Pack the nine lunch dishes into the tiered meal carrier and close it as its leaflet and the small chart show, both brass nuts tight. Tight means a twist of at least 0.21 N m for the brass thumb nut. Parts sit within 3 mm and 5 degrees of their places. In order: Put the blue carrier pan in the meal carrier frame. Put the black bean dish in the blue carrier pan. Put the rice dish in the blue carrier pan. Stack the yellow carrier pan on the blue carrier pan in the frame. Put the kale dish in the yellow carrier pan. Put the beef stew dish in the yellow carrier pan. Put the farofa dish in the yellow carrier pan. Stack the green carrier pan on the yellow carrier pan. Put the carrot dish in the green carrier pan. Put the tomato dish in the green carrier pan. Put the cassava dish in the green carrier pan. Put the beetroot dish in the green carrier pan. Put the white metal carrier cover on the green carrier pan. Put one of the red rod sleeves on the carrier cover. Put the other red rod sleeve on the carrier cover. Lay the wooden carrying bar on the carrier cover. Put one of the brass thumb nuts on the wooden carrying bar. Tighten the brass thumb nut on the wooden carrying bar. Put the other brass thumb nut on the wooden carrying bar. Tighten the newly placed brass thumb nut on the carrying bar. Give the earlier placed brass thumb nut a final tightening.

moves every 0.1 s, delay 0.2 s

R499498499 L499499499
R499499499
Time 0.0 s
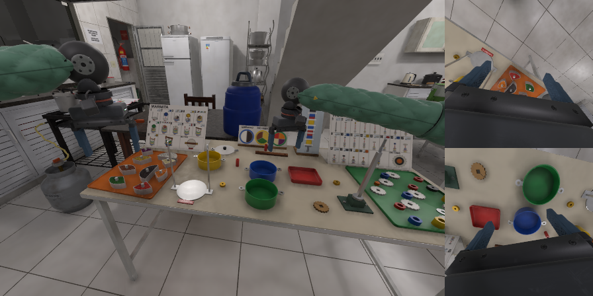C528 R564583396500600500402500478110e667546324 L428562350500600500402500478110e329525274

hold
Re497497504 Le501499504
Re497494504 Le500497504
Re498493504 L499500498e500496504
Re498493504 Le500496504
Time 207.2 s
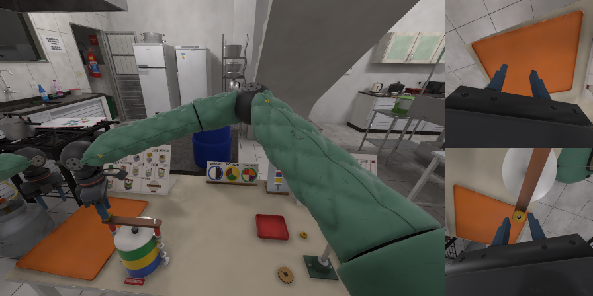C528 R407617349500600500546500411045e531529367 L328641379500600500558500581048e317562254

R554502507500487500500
R560503507500484500500
R564503507500483500500
R563503506500484500500e555507504
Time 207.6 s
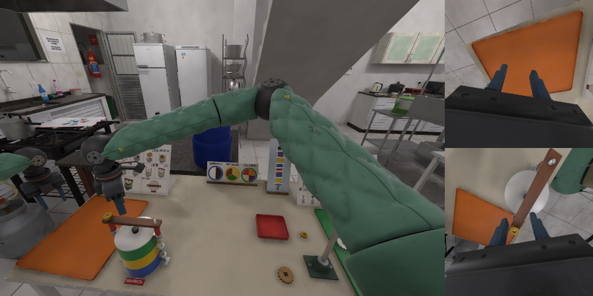C528 R423616351500600500558500418045e545529370 L328641379500600500558500581048e317562254

R564504507500484500500e557507501
R563504507500483499500e557509499
R564505508500483499500e558511496
R563506507500484500500e557512493
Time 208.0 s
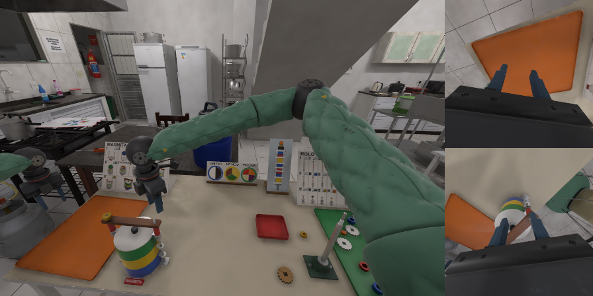C528 R454619355499600500579501438045e579530370 L327641379500600500558500581048e316562254

R563507507500484500500e557513490
R564508508500483499500e558514487
R562509507499484499500e555515484
R561510507500484500500e555515480
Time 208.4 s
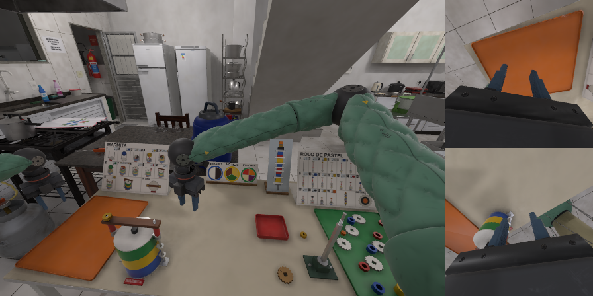C528 R478622358499600500590501457045e600533367 L327641379500600500558500581048e316563254

R562512507500484500500e555517477
R562514507500484499500e552517475
R563515507500484499500e552517471
R562516507500484500500e550518468
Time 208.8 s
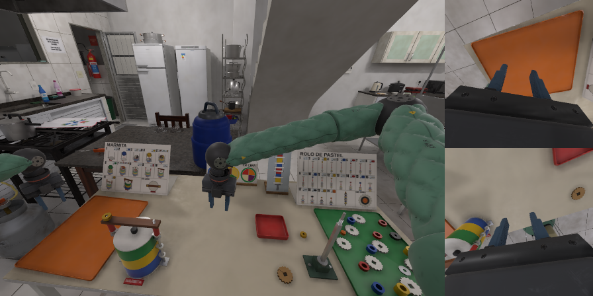C528 R504627362499600500598501481045e627539357 L327641379500600500558500581048e316563254

R562517507500484500500e547519466
R559518506500485500500e542518466
R560520507500485499500e541518464
R561521507501484499500e538518462
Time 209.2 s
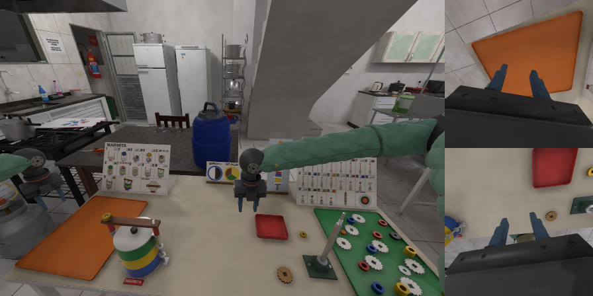C528 R531634365499600500600501506045e651547341 L326641379500600500558500581048e315563254

R561521507501484500500e535519460
R560521507500484500500e533517460
R559521507500485500500e528515462
R559521507500484500500e523515464
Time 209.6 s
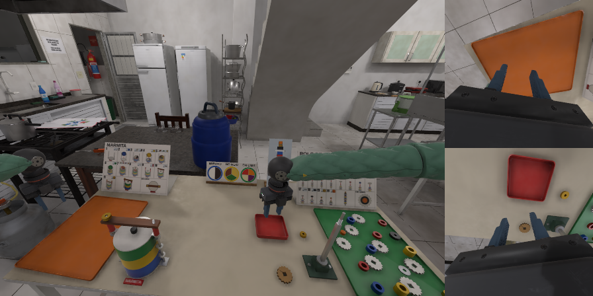C528 R557644369500600500596500529045e670554322 L326641379500600500558500581048e315563254

R559523507500483499500e521513466
R552528506501481499500
R542538504501476500500
R529541503500476500500
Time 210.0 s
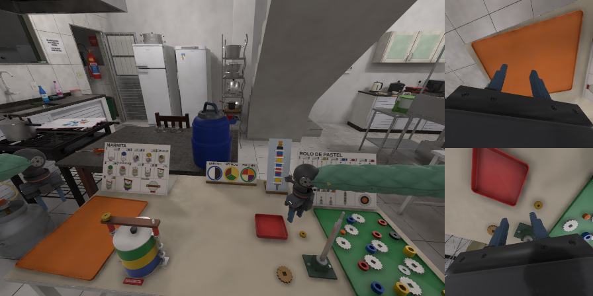C528 R585656373500600500584500555045e684563300 L326642379500600500558500581048e315563255

R513533502500480500500e495508508
R504524500501485500500e495506510
R501513499501491499500e495505509
R500503499e496501509
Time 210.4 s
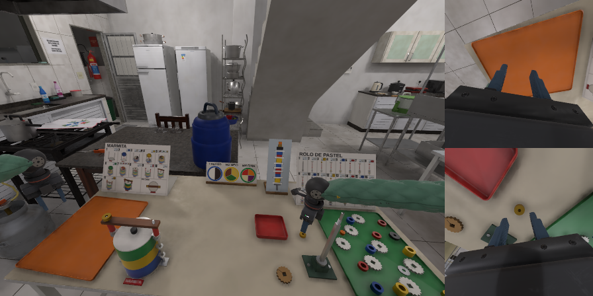C528 R596671374499600499564501577045e685566299 L326641379500600499558500581048e315563255

R500501498500499500500
hold
hold
hold
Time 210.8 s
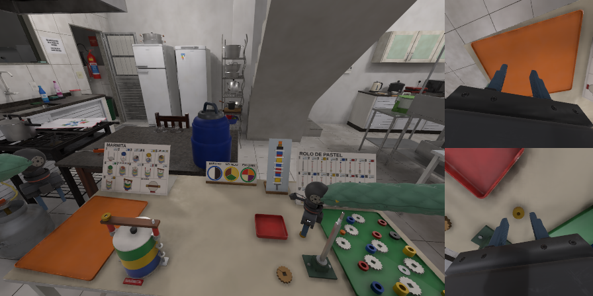C528 R596674374500600500557500582045e685567299 L326641379500600500558500581048e315563255

hold
R500498499
R499498499
hold
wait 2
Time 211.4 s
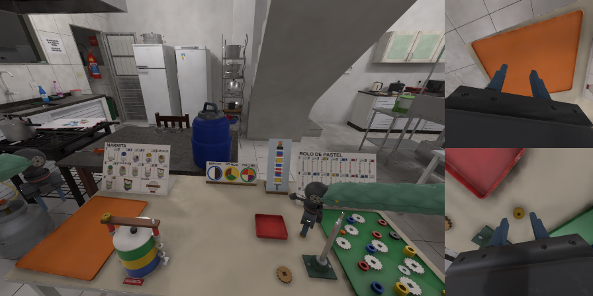C528 R596674374500600500557500582045e684567300 L326641379500600499558500581048e315563255

R499505499
R499511499
R500515499
R500517499
R500513499
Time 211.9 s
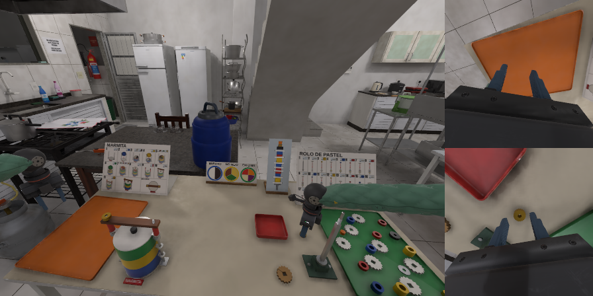C528 R595678374500600500557500582045e683568302 L326641379500600499558500581048e315563255

R500506499500500500460
R500501499500500500460
R500499499500500500460
R500499499501500500463
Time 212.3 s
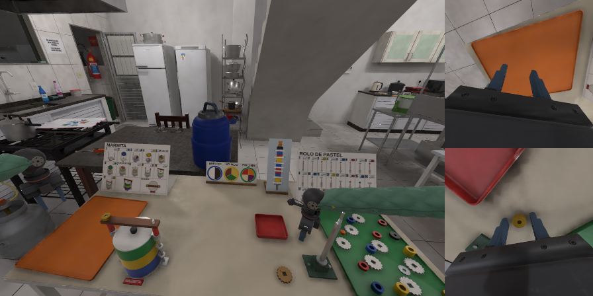C528 R595683374500600499557500582045e683569303 L326641379500600499558500581048e315563254

hold
hold
hold
hold
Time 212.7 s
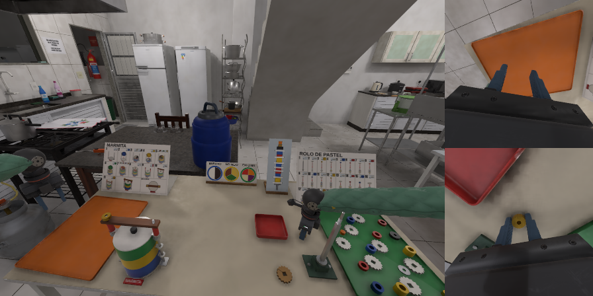C528 R595683374500600500557500582027e683569303 L326641379500600499558500581048e315563255

R500492499
R500483499
R497469499500498500500
R493456498499495500500
R484448496500489500500e499490503
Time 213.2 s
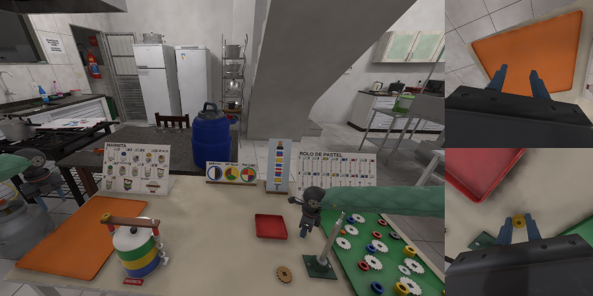C528 R595678374500600500557500582027e683568302 L326641379500600499558500581048e315563254

R473449494500481500500e494487512 Le503500507
R461456493500473500500e488487524
R452464491499467500500e480488536
R446472490499463500500e473486545
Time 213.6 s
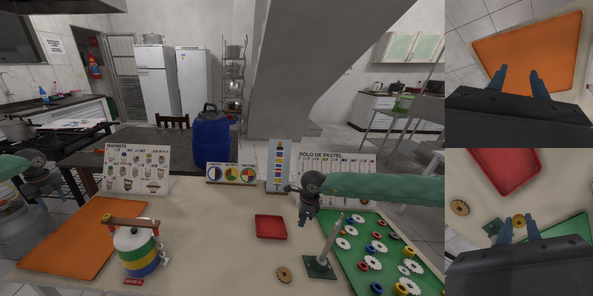C528 R586657373500600501537500593027e684565300 L326642379500600500558500581048e315563255

R443479489500461500500e470484548
R441481488500459500500e465484551
R442483488500460501500e461485550
R442483488500459501500e458485549
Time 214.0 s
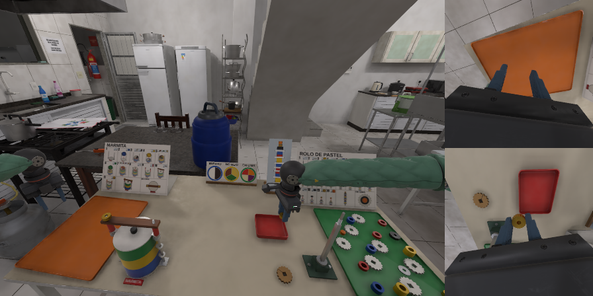C528 R559645368501600500473500596027e672557321 L326642379500600499558500581048e315563254

R443482488500460500500e455485548
R442482488499459500500e449485548
R443483489499460501500e447485544
R443483488500460501500e447487540
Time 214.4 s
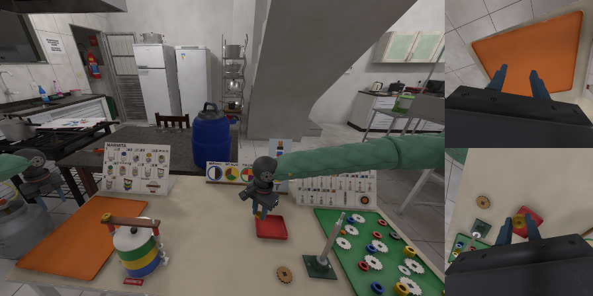C528 R533638363501600500421501561027e653550341 L326641379500600499558500581048e315563254

R444482488500460501500e444488537
R444483488500460500500e442489535
R442482488500459501500e440489532
R444483488500460501500e440493528
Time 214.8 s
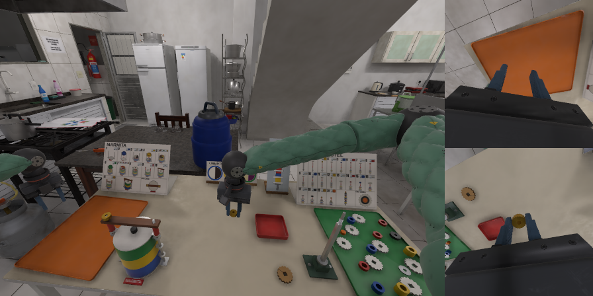C528 R511631358500600500401501511027e636544353 L326641379500600499558500581048e316563254

R444482488500460501500e440492524
R444482488500460501500
R444483488500460500500
R443482487500459500500e437498516
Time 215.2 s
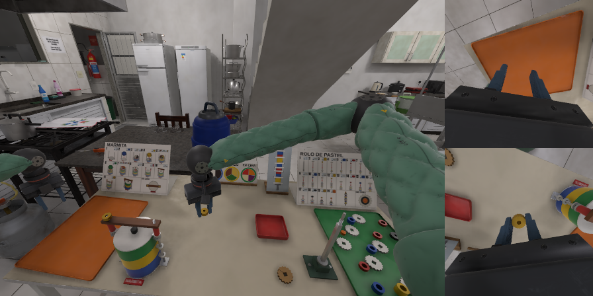C528 R485624353500600500413500451027e610538365 L327641379500600499558500581048e316562254

R444483488500460501500e440499512
R448483488500462501500e444501509
R452485489500465501500e448504507
R464490491500473501500e458505504
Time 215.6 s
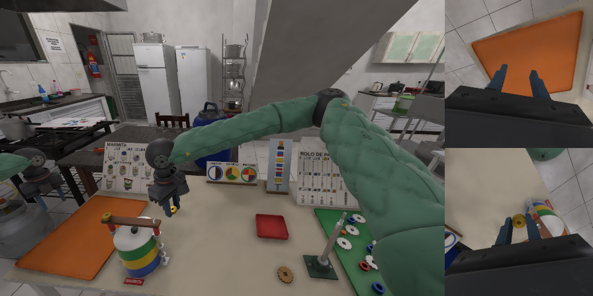C528 R460617348501600500458500409027e584536371 L327641379500600499558500581048e316562254

R476496494500481501500
R489500498501490501500
R498502499500495500500
R502501499
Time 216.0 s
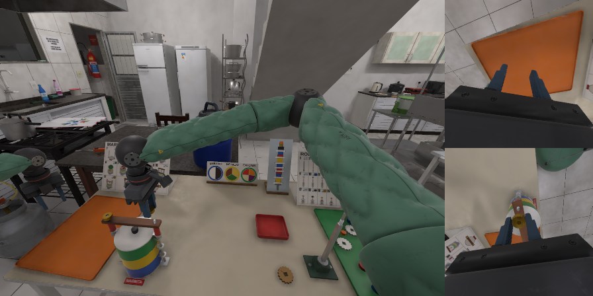C528 R445614345500600500494500400027e567536373 L328641379500600500558500581048e317562254

hold
R501499499
hold
hold
